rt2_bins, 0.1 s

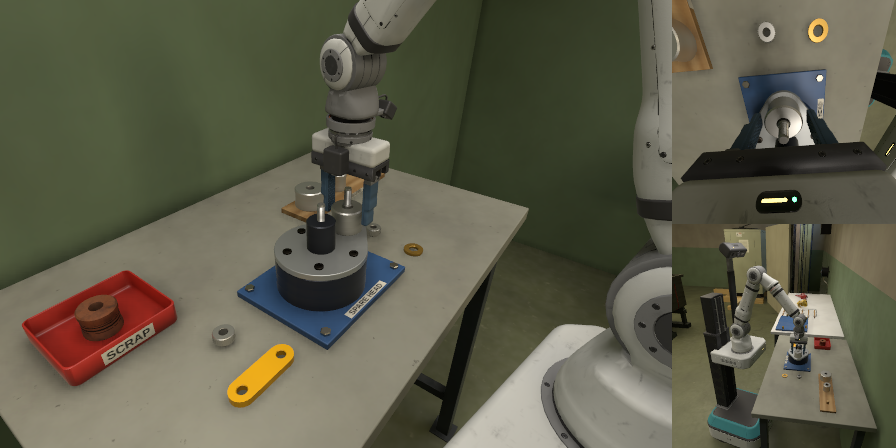R 486 -1 115, 0 -1 -100, -98 -21 0, 64. Base. Camera 73 395 432, 64 -57 -52, -66 -75 2

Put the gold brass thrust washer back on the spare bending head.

0 128 128 142 128 127 128 107 128 128 128
